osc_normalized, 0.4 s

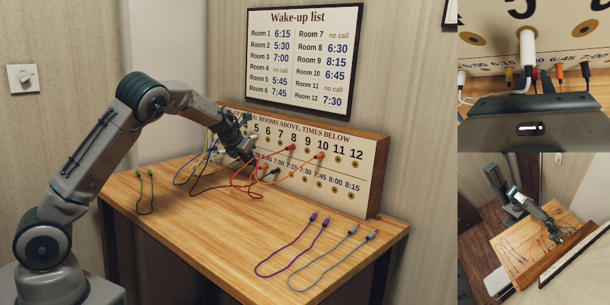R 730 -182 69, 62 -19 -76, -30 -95 0, 29. Camera -379 -719 497, 83 47 -31, 49 -87 2

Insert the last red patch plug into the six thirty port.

[-0.065, 0.020, 0.057, 0.000, 0.000, 0.000, 0.48]
